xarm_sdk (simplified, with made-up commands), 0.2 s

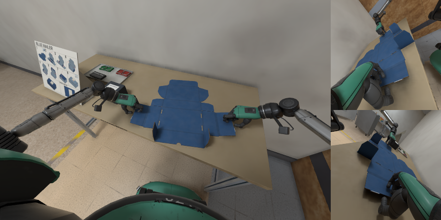R 485 -256 813, 3 18 -98, 20 96 18, 16, tips 18 26 106, 17 70 108, 6 43 74, -10 40 66, -21 39 59. L 477 259 814, 5 -17 -98, -23 96 -17, 16, tips 18 -26 106, 17 -70 108, 6 -44 74, -10 -40 66, -21 -39 60. Base. Head 10 45. Camera 124 14 1310, 62 12 -77, 17 -98 -2
right.set_servo_cartesian([485.2, -256.0, 813.1, 169.6, -0.2, 168.1])
right.set_gripper_position(141)
right.move_thumb(17.8, 25.7, 106.0)
right.move_index(17.0, 70.0, 107.8)
right.move_middle(6.1, 43.4, 74.2)
right.move_ring(-9.6, 39.8, 66.3)
right.move_little(-21.2, 38.9, 59.4)
left.set_servo_cartesian([476.8, 258.8, 814.1, -169.9, 0.3, -166.5])
left.set_gripper_position(143)
left.move_thumb(17.7, -25.7, 105.6)
left.move_index(17.0, -70.1, 107.7)
left.move_middle(6.1, -43.6, 74.3)
left.move_ring(-9.8, -40.2, 66.3)
left.move_little(-21.2, -39.2, 59.6)
base.move(0.0, 0.0, 0.0)
head.move(10.1, 44.7)

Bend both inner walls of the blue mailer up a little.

right.set_servo_cartesian([485.7, -258.0, 799.7, 169.7, -0.2, 168.1])
right.set_gripper_position(152)
right.move_thumb(17.6, 24.5, 106.4)
right.move_ring(-9.7, 39.9, 65.8)
right.move_little(-21.1, 39.0, 59.5)
left.set_servo_cartesian([476.8, 259.8, 799.7, -170.1, 0.3, -166.5])
left.set_gripper_position(160)
left.move_thumb(17.5, -24.5, 105.8)
left.move_index(17.0, -70.6, 108.0)
left.move_middle(6.1, -43.6, 74.4)
left.move_ring(-9.8, -40.3, 66.3)
left.move_little(-20.9, -39.2, 59.8)
base.move(-0.1, -0.1, 0.0)
